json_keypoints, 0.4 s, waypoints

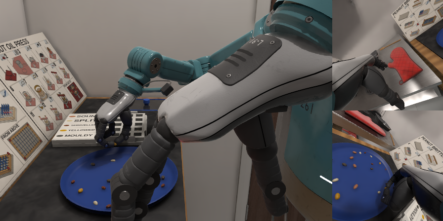R 506 -240 53, 5 2 -100, 87 49 6, 0, tips 18 36 105, 19 54 108, 7 45 65. L 446 244 237, 0 0 -100, -100 0 0, 96, tips 15 12 123, 21 -106 124, 4 -106 125. Base. Camera 517 422 391, -20 -91 -35, -98 21 0
{"right": {"points": [499.6, -242.7, 173.0, 496.9, -244.8, 52.6, 514.2, -234.9, 53.7], "thumb": [17.7, 36.5, 105.5], "index": [18.8, 54.1, 107.7], "middle": [6.8, 44.7, 65.1]}, "left": {"points": [446.1, 244.1, 356.7, 388.2, 243.8, 236.7, 504.2, 243.9, 236.8], "thumb": [15.2, 12.0, 123.1], "index": [21.2, -105.7, 124.2], "middle": [4.1, -106.2, 125.3]}, "base": [0.0, 0.0, 0.000]}

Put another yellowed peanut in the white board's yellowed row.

{"right": {"points": [471.9, -332.7, 176.7, 468.5, -334.6, 56.4, 485.9, -324.8, 57.4], "thumb": [18.5, 38.9, 104.2], "index": [19.8, 51.6, 105.9], "middle": [6.8, 44.7, 65.0]}, "left": {"points": [446.0, 243.8, 356.8, 388.0, 243.7, 236.7, 504.0, 243.8, 236.8]}, "base": [-0.2, -0.2, 0.000]}
